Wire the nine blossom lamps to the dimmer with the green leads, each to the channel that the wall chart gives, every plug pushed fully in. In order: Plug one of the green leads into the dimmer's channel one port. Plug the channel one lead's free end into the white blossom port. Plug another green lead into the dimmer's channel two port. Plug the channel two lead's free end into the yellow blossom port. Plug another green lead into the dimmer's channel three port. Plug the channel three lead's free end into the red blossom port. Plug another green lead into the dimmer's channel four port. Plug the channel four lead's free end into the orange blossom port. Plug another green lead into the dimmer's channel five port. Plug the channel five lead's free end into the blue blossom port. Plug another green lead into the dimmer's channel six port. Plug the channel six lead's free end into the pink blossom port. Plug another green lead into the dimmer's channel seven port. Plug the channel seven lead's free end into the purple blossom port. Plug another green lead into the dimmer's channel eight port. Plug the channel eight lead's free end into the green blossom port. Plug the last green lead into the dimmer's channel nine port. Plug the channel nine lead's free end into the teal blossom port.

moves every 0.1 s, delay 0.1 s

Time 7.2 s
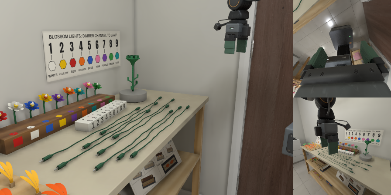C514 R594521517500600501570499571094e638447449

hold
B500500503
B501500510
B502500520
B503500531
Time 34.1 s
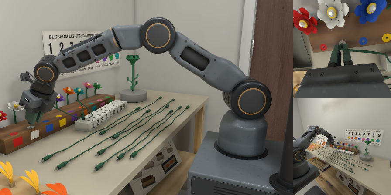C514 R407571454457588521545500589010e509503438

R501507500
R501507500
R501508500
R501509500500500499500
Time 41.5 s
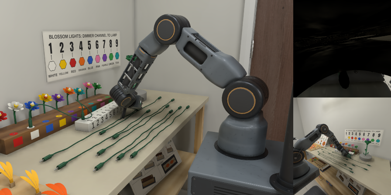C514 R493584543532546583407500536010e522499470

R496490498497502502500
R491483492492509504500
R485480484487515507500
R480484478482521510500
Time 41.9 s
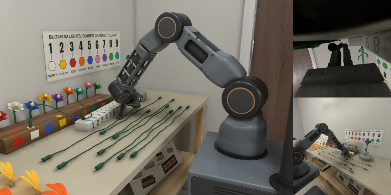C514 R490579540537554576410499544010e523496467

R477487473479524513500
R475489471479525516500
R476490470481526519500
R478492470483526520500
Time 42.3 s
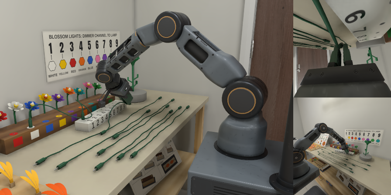C514 R480574529543580542431499572010e522497467

R479492469484527521500
R481492469487526522500
R482492468489526524500
R482492466492527525500
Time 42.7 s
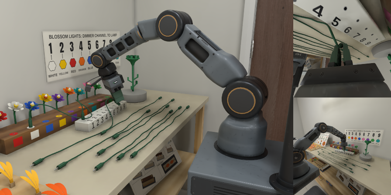C514 R471571516524597510463499593010e526492466

R483493466494527525500
R484494466497526526500
R484495464499527527500
R482497465501526526500
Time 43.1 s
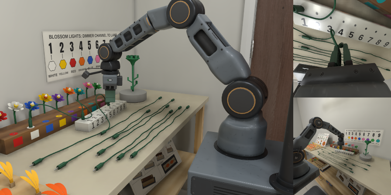C514 R464568501487599501501499600010e536482458

R479500468503525524500
R474506479504519518500
R471510490503512512500
R477510499502506506500
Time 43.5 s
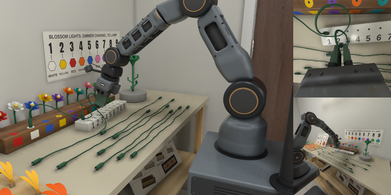C514 R454569490460590514533500595010e537479452

R487507502
R494504502
R497502502
hold
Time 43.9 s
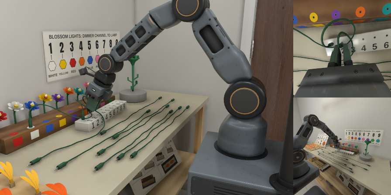C514 R448572490457589517536500593010e534481453

R500500500
hold
hold
hold
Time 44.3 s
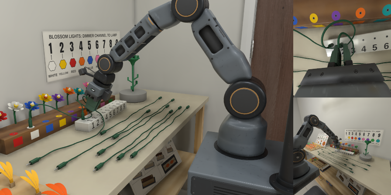C514 R448572491457589517536500593010e534482453

hold
hold
hold
hold
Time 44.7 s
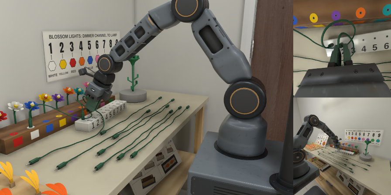C514 R448572491457589517536500593010e534482453

R500501500
R500504500500500501500
R500506500
R500506500
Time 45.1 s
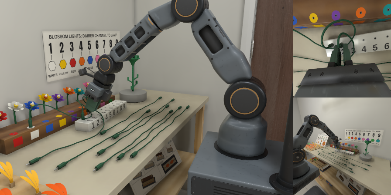C514 R448573490456588517536500593010e533482453

R500505500
R500505500
R501506500
R501507500
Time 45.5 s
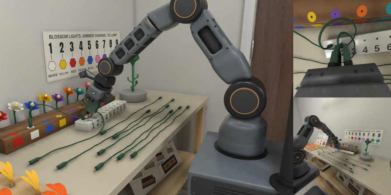C514 R448575490456588517536500593010e532482454

R501507500
R501507500
R501509500
R501510500
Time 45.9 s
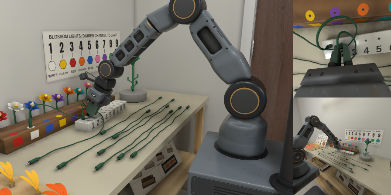C514 R448576490455588517536500593010e532483454

R501509500
hold
hold
hold
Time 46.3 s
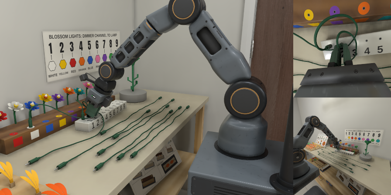C514 R448577490455587517536500593010e531483454

hold
R501504500
R501501500500500498514
R501500500500500498510
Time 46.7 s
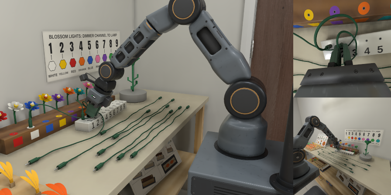C514 R448577490455588517536500593010e531483454

hold
hold
hold
hold
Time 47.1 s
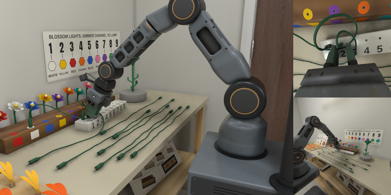C514 R448577490456588517536500593020e531483454

hold
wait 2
R502494499
R505485497499501499500
R507470493499504498500
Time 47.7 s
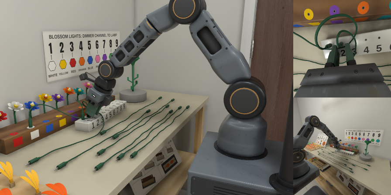C514 R449575490457589517536500593020e533482453

R506457489498506495500
R502447482495511490500
R497444477492517486500
R491450470489522483500
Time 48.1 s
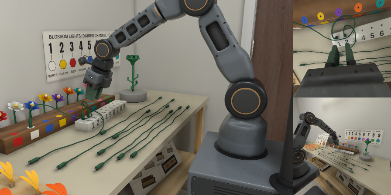C514 R450554483471594517551500586020e539477447

R488461466486526481500
R486475463482527481500
R485485461480528482500
R484495462478529484500
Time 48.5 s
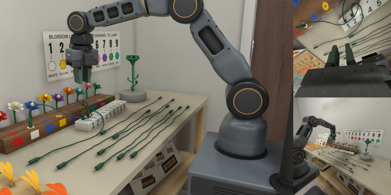C514 R445541468501600498581501559020e526486447

R483502463476529486500
R483508464474529489500
R483513464474529492500
R484517466474528495500
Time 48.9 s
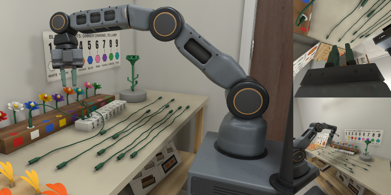C514 R439543454509593466597500525020e517495449

R484521467473528498500
R484527469473528501500
R485532472474528503500
R487539474476527505500
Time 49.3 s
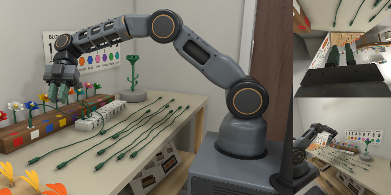C514 R431554439486570430598500480020e516496451

R489545478479525506500
R492545484484520506500
R495542489489515505500
R497531494494509504500
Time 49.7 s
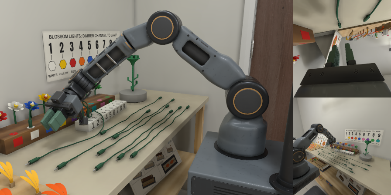C514 R428572431460550423588499453020e514499451

R499519498498504502500
R500509500
R500505500
hold
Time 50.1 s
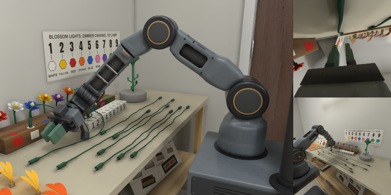C514 R427577430456547424587500450020e512501451

hold
hold
R498500496
R495501491
R492503483499499500500
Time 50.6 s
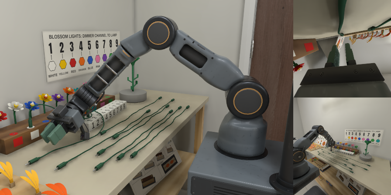C514 R427578429456547424587500450020e512501450

R489506478499498500500
R489510477500498500500
R490513480
R494514487
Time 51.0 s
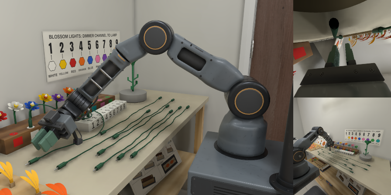C514 R422581420458547422588500452020e508506446

R497514494
R499510498
R499507499
hold
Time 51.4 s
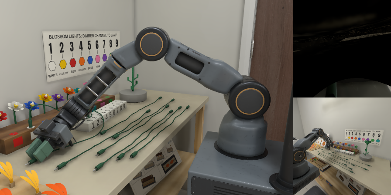C514 R421585418458547422588500452020e506509446

R500505499500500499480
hold
hold
hold
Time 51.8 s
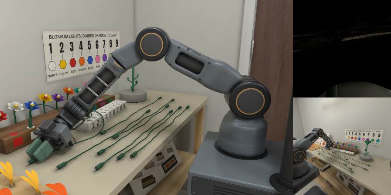C514 R421585418458546422588500452020e506509446

hold
hold
hold
hold
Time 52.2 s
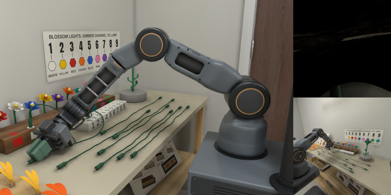C514 R420585418457546422588501452010e506509446

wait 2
R502499499501499499500
R504490500501497498500
R508473504504493498500
R511459511507488497500
R514454517512481496500
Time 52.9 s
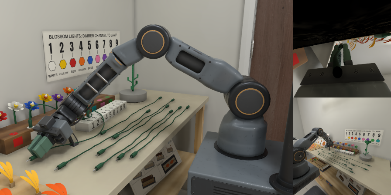C514 R423578419464551422591501458010e509503446

R514455523516475495500
R513463528519471496500
R510471530521469498500
R507479531522468500500
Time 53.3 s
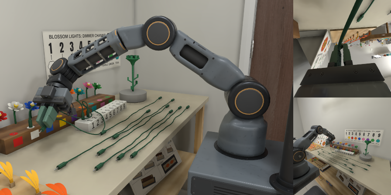C514 R429561429495571429600501494010e510503448

R505485531522467503500
R503491530522467506500
R502493531521467508500
R502496530520468510500
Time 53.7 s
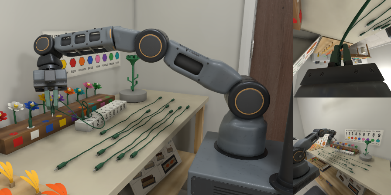C514 R430554442517590460591501541010e504512447

R501498531518468513500
R501498532517467516500
R500499533515467517500
R500501534513467519500
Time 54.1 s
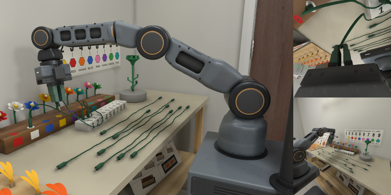C514 R431554456510599491562501578010e510502446

R498501534510468520500
R496501536508468521500
R492503537506468522500
R487506537503469522500
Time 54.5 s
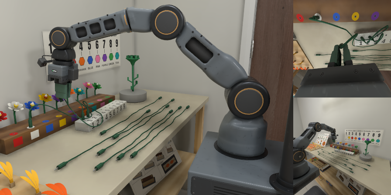C514 R429554470481598503519501598010e520491449

R483511536500471521500
R484522529499478516500
R487530518499486511500
R492526508499493506500
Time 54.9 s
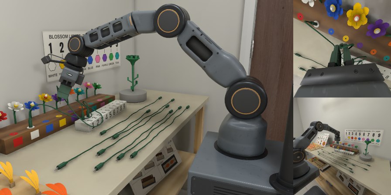C514 R423561483458590492481500598010e519495457

R497516503
R500508501
R500505500
R500502500
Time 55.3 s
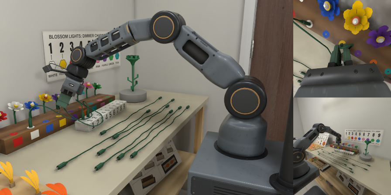C514 R422567485455589489477500597010e518497458

hold
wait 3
R500501500
R501503500
R502505500
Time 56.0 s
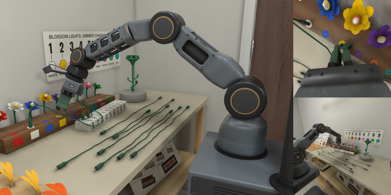C514 R422568485455589489478500597010e518497458

R501505500
R500505500
R500505500
R500505500
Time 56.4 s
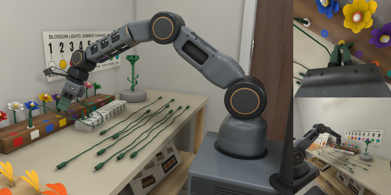C514 R422570485455589489478500597010e517498459

R500506500
R500508500
R501508501
R501507501
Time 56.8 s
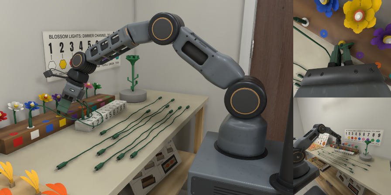C514 R422572484454588489477500597010e517498459

R501508501
R501509500
R501511500
R501509500
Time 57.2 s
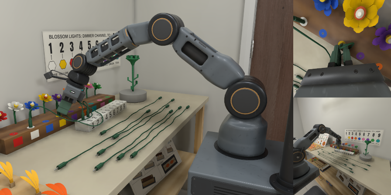C514 R422574484454588489477500597010e517499459

hold
hold
R500504501
R500501500500500498515
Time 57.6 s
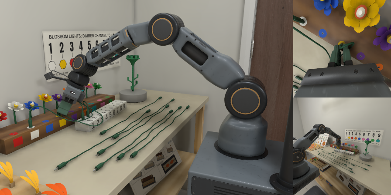C514 R422574484454588489477500597010e517499459

R500500500501500499510
R501500500501500499500
hold
R500500501
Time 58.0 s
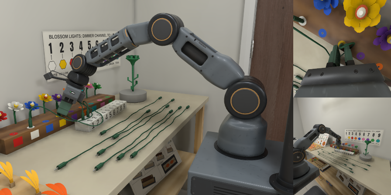C514 R422574484455589490477500597024e517498459

hold
hold
hold
R503494501
R507487503500499499500
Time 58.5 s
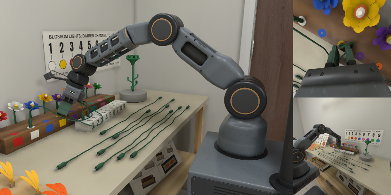C514 R422574485455589490477500597020e517498459

R516476509501498497500
R524470517502496493500
R533470528503492488500
R540476539505489483500
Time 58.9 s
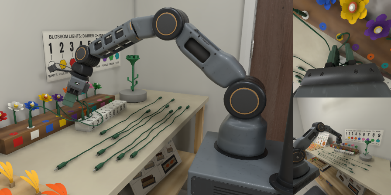C514 R430563490462592490473499596020e522493460

R543486545507488480500
R544494546508488480500
R544501546509488480500
R543504545510488481500
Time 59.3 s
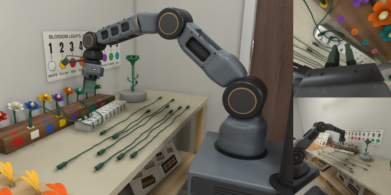C514 R449558508490599496457500590020e524495467

R543507546511488481500
R542507546511488482500
R542509545512488483500
R542510544512488484500
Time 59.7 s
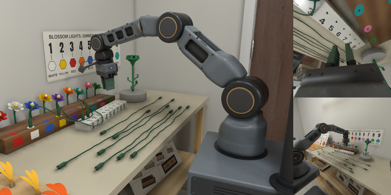C514 R467560528516598511442500581020e525497472

R543511544514488484500
R542511544515488484500
R540511543515488485500
R541512544515488486500
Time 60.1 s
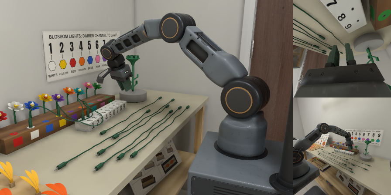C514 R485565546533588535429500570020e529497476

R541512543516488487500
R541512542517488487500
R541512542518488488500
R539512540518488489500
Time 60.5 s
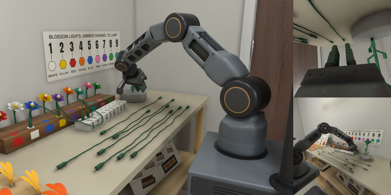C514 R502569565541569559418500557020e533497480

R534513534516489491500
R527513528513491492500
R517512517509494495500
R508510508505496498500
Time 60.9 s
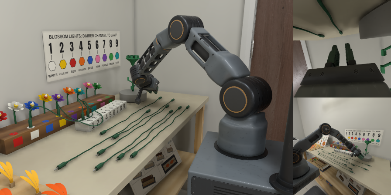C514 R516575578539550577411500545020e536500485

R503507503
hold
hold
hold
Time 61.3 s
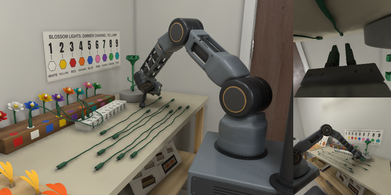C514 R517577579537547580409500542020e536501486

hold
R502501506
R506503513500501500500
R510506521
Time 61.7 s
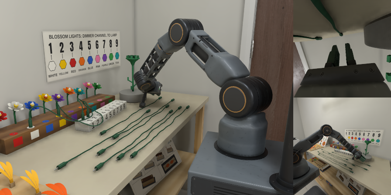C514 R518577582538547580410500543020e537502488

R512509526500501500500
R510515522500501500500
R507517514
R503514507
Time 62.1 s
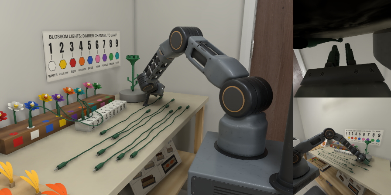C514 R522583591539547579410500544020e537509494

R501510503
R500505500
R500503499500500500480
hold
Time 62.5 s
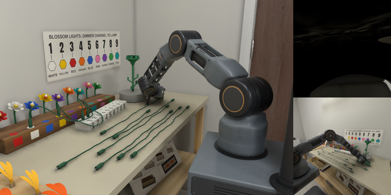C514 R522585592539547579410500544020e537511495

hold
hold
hold
R500503500
hold
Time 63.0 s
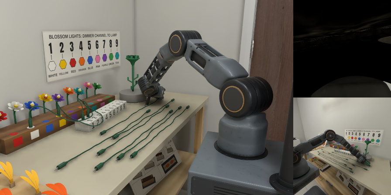C514 R522585591539547579410500544011e537511494

hold
R499497499
R496490495
R487483483498503501500
R478482469495506503500
